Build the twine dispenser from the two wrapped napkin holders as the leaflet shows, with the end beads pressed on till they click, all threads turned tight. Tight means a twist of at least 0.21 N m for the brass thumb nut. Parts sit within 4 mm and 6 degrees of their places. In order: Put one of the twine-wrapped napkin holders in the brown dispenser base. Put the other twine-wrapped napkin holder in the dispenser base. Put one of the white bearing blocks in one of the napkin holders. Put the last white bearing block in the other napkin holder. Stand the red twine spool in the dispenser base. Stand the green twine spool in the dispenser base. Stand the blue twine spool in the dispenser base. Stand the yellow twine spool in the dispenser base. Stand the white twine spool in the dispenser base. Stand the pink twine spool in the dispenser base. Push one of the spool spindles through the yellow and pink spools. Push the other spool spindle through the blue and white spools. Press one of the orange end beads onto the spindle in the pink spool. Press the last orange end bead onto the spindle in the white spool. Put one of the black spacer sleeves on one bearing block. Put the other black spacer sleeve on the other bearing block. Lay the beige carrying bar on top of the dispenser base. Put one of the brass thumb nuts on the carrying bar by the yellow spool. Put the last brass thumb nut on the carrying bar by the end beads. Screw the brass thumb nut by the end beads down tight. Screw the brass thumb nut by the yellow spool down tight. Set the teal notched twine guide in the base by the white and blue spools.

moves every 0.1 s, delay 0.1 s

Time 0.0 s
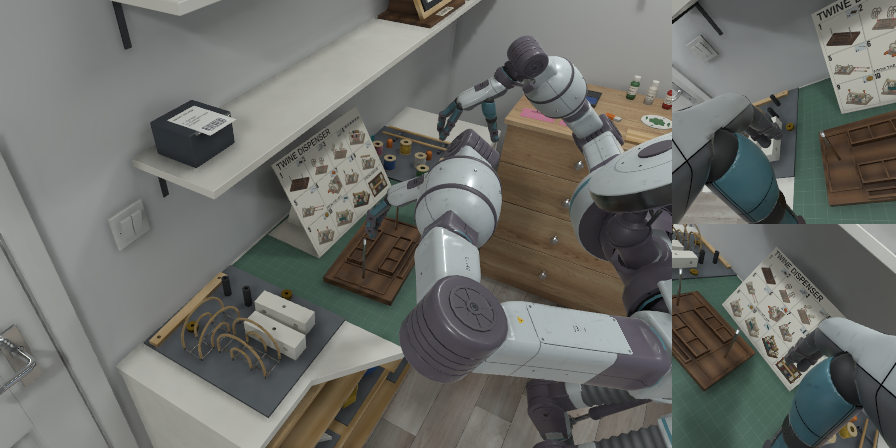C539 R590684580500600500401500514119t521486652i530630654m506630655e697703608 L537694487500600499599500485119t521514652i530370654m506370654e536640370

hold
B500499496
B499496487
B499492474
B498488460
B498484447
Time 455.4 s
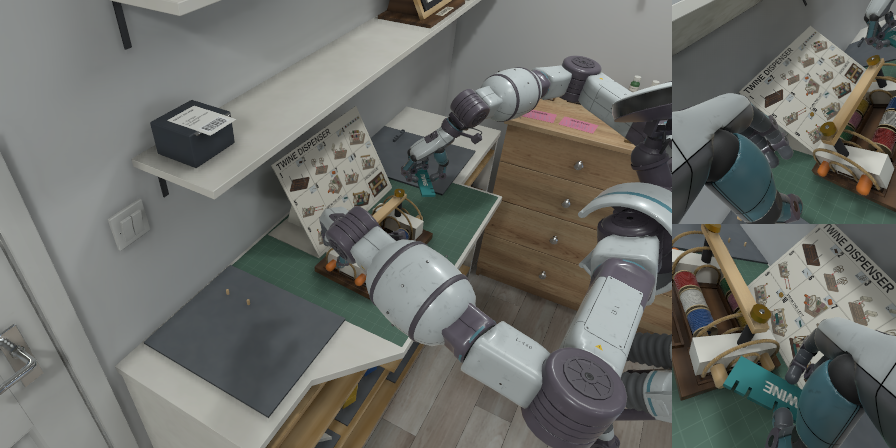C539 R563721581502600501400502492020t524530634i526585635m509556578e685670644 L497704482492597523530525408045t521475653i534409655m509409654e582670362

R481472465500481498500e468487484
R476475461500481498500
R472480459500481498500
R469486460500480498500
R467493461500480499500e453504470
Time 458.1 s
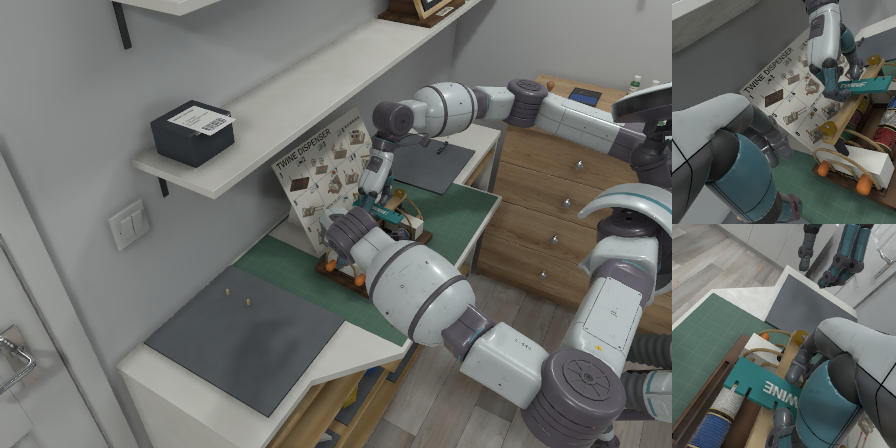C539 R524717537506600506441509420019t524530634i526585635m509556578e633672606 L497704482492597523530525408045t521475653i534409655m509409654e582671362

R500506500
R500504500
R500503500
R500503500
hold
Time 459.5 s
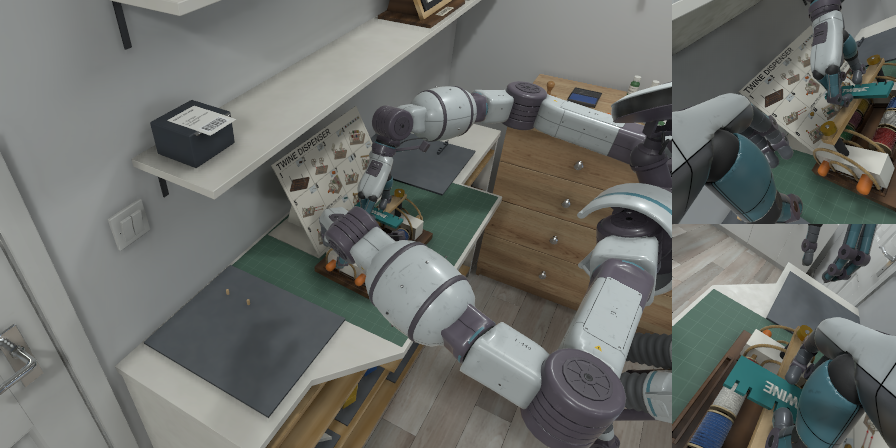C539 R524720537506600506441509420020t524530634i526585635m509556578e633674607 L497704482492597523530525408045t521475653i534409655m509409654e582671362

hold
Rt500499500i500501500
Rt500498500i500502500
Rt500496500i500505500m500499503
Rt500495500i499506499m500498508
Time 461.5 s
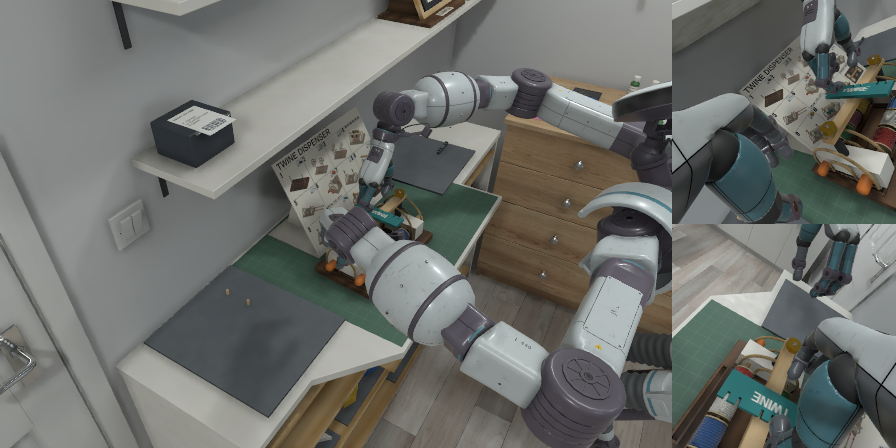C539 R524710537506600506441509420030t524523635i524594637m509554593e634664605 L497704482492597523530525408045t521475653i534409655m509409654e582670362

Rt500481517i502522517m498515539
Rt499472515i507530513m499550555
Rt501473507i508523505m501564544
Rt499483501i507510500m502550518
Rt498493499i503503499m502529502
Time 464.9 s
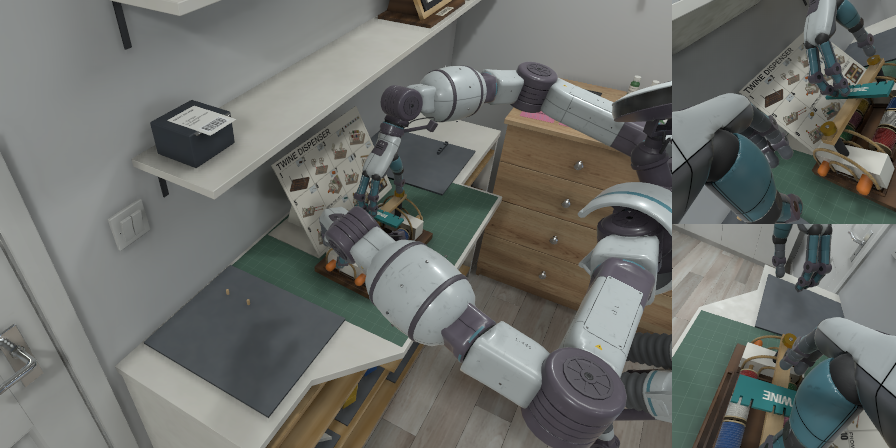C539 R530706539515599497425510434095t521503653i534616656m509620655e639661611 L497704482492597524530525408045t521475653i534409655m509409654e582670362

R517491506494517492500t500510500i500493500m500490500
R517492507494517492500t500511500i500491500m500490500
R517492507494518492500t500509500i500490500m500490500e518486513
R516492506494518492500t500509500i500490500m500489500
R515492505494518492500t500508500i500489500m500489500
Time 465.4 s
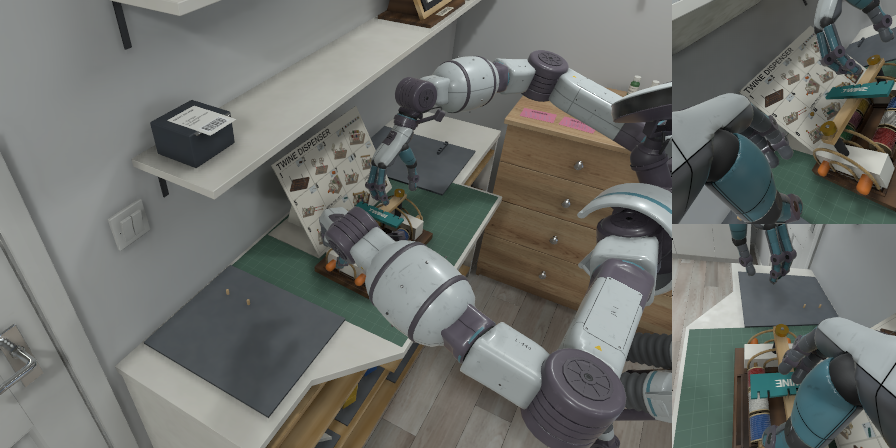C539 R540702541525595481410515459065t521518653i534605655m509603655e648656618 L497704482492597524530525408045t521475653i534409655m509409654e582670362

R514495504494517492500t500508500i500489500m500489500
R511495504495518492500t500508500i500489500m500489500
R509496504495518492500t500503500i500490500m500495500e511488505
R508497503494518492500t500503500i500494500m500495500e512488505
R507498503494517492500t500499500i500499500m500499500e511488504
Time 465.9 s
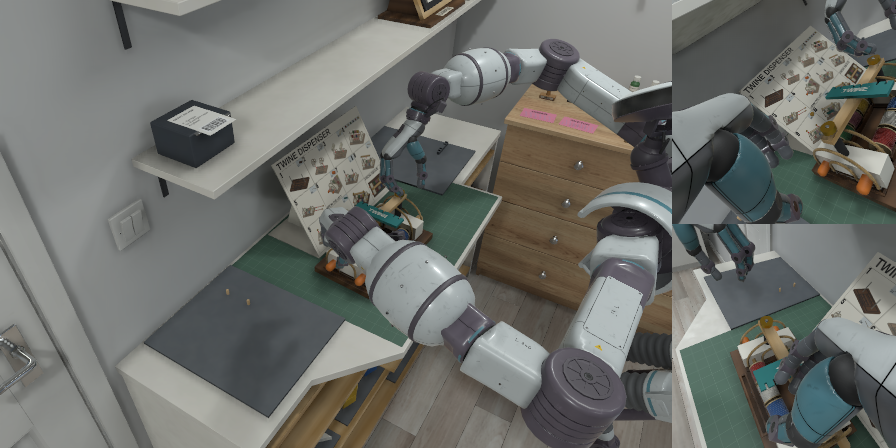C539 R546699543529588463404526486037t521530654i534588655m509587655e655650623 L497704482492597524530525408045t521475653i534409655m509409654e582670362

R506498502494517492500t500504499i500498499m500497499
R505497503495518492500t500501500i500498500m500498500
R506499502495518492500t500501500i500499500m500499500
R506499501494518492500t500504500i500498500m500498500
R506499502494518492500t500501500i500499500m500499500e510488502
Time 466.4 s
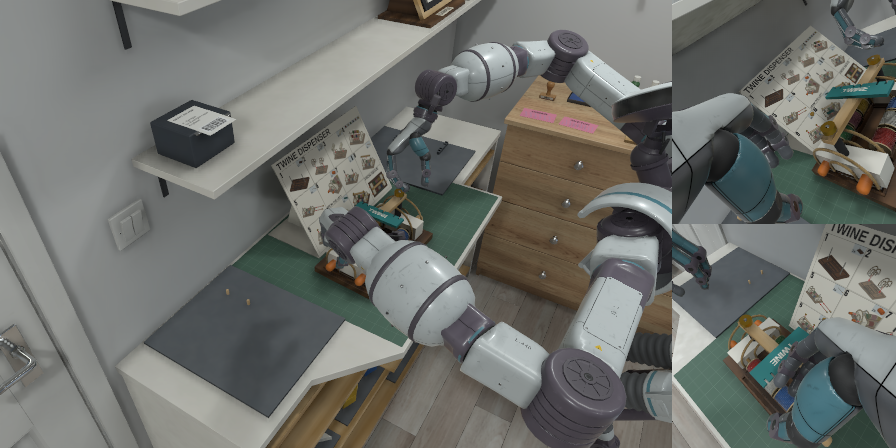C539 R549698543527580446409539512032t521531653i534584655m509583654e661645625 L497704482492597524530525408045t521475653i534409655m509409654e582670362

R506499502495518492500m500501500
R506498501495517492500t500499500m500501500
R505499501495517492500
R505499502494518492500
R505499501494518493500e509488500
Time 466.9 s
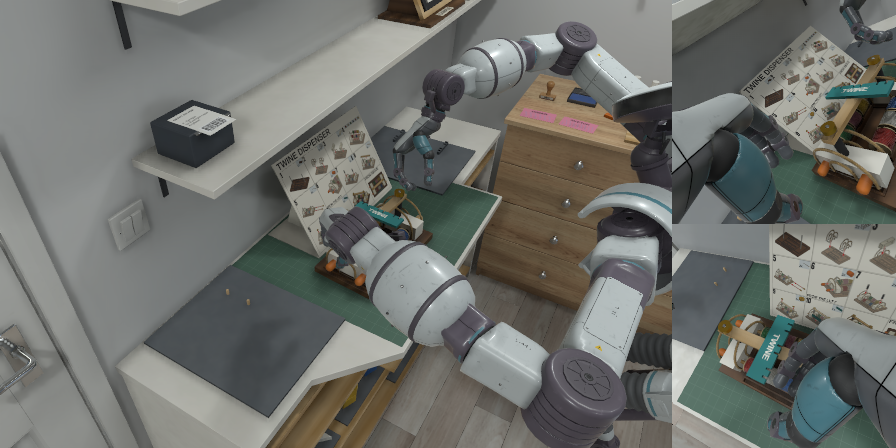C539 R552697543518570431422553534030t521533653i534583655m509583654e665639626 L497704482492597524530525408045t521475653i534409655m509409654e582670362

R505500501494518493500e509486499
R505500500495517492500
R505500500495517492500
R505501500495517492500
R504500501495518492500
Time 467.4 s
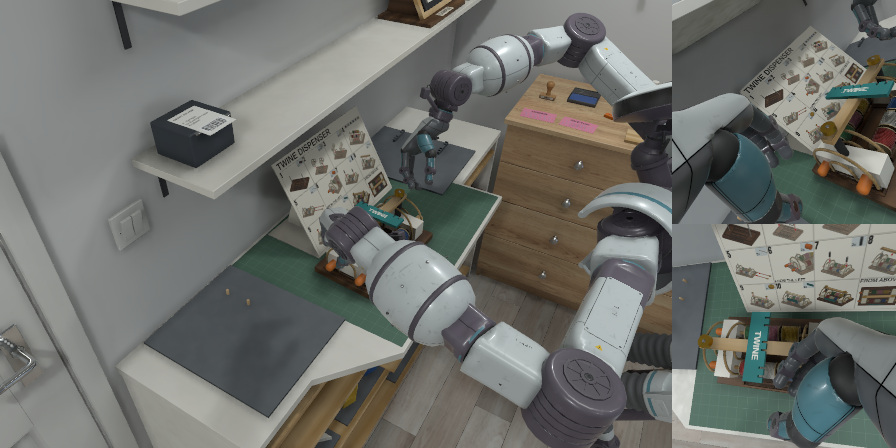C539 R554696543503561421444566549030t521533653i534583655m509583654e669633626 L497704482492597524530525408045t521475653i534409655m509409654e582670362

R503501501494518492500e506485495
R503501500494518492500e504491497
R503501500495518492500e503502503
R503502500495518492500
R502502501494517492500
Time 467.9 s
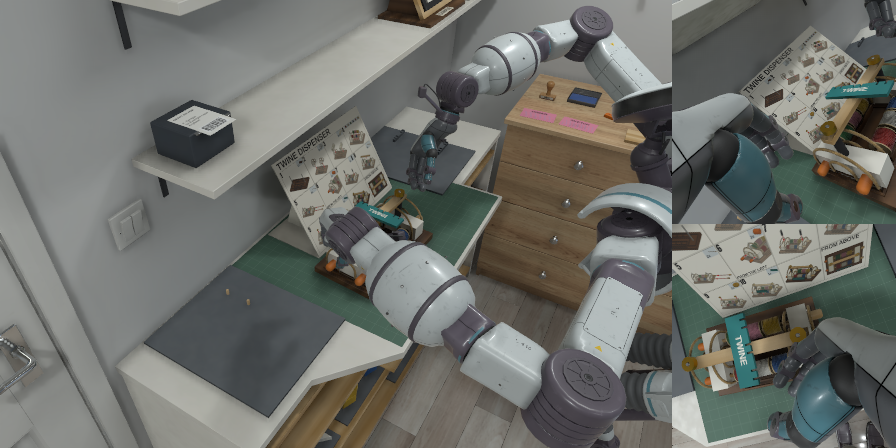C539 R555696543485554417470578556030t521533653i534583655m509583654e672630625 L497704482492597524530525408045t521475653i534409655m509409654e582671362

R502502499494517492500e500504502
R501503499495517492500
R499509500495518492500
R494513500494518492500
R488521500494518492500
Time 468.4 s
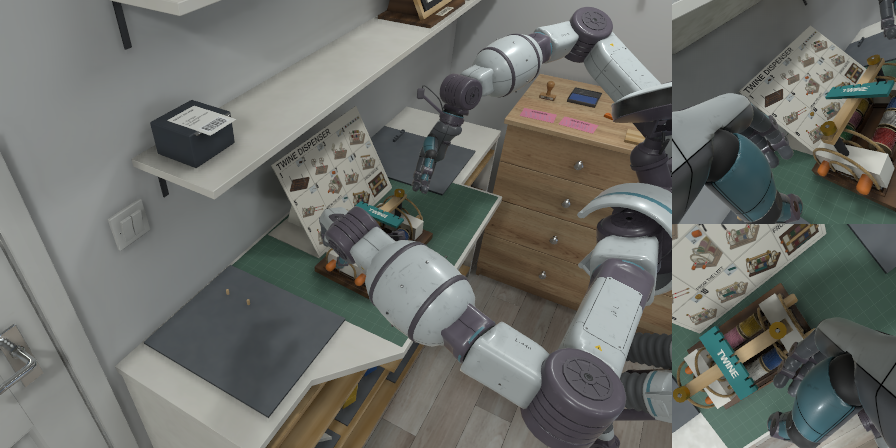C539 R554698543467549419499585552030t521533653i534583655m509583654e673630625 L497704482492597523530525408045t521475653i534409655m509409654e582671362

R482527501494517492500
R478530501495517492500
R479530501495517492500
R486518501497511495500
R495508501
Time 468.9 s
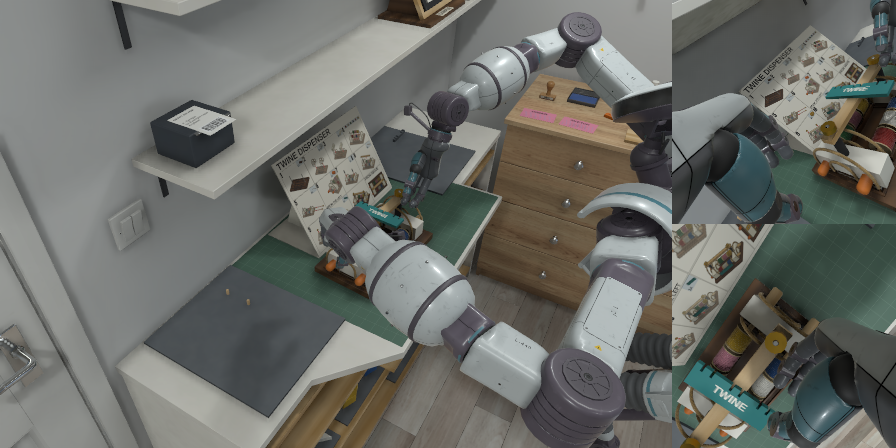C539 R545710544450547427525588540030t521533653i534583655m509583654e664633621 L497704482492597523530525408045t521475653i534409655m509409654e582671362

hold
hold
hold
R491507487
R483513476
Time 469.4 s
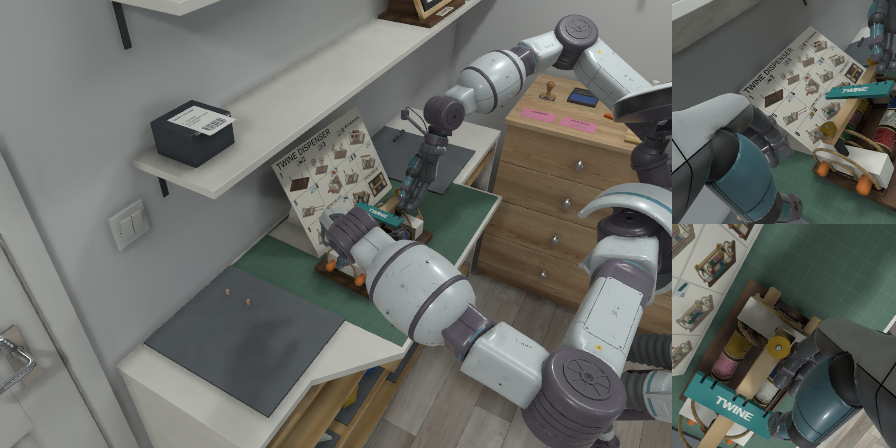C539 R544712544448547429528588538030t521533653i534583655m509583654e662634621 L497704482492597523530525408045t521475653i534409655m509409654e582671362

R481514474e474504481
R485509482
R493504491
hold
hold
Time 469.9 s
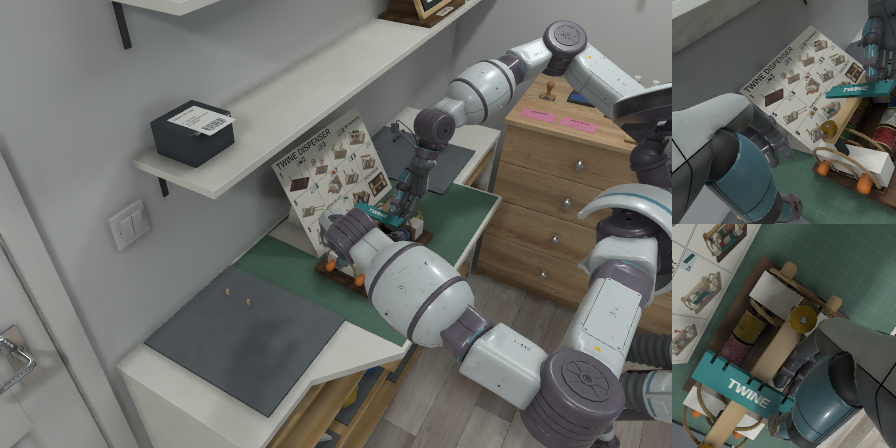C539 R537717535449547428528588538030t521533653i533583655m509583654e653636614 L497704482492597524530525408045t521475653i534409655m509409654e582671362

Rt500502500i500498500m500499500
Rt500505500i500495500m500495500
R500500499i500495500
Rt500504500i500495500m500495500
Rt500504500i500495500m500495500
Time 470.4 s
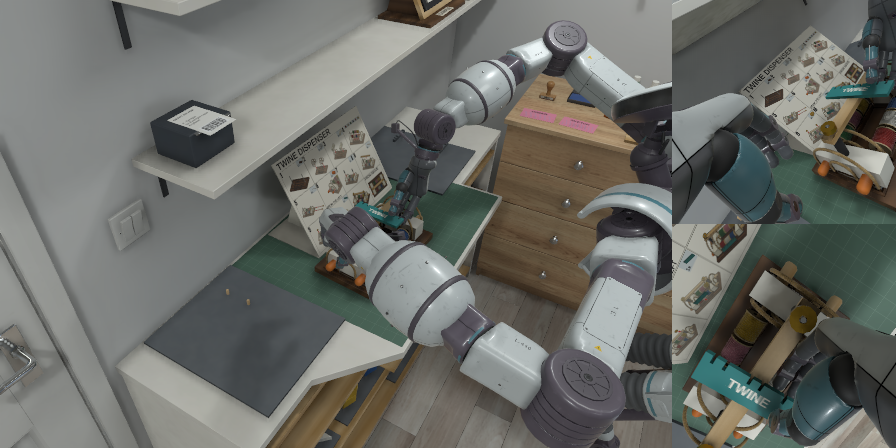C539 R537717535448547429528588538022t522537653i533579655m509579654e653636614 L497704482492597524530525408045t521475653i534409655m509409654e582671362

Rt500504500i500495500m500495500
Rt500504500i500494500m500495500
Rt500504500i500494500m500495500
Rt500504500i500494500m500495500
Rt499505500i500494500m500495500
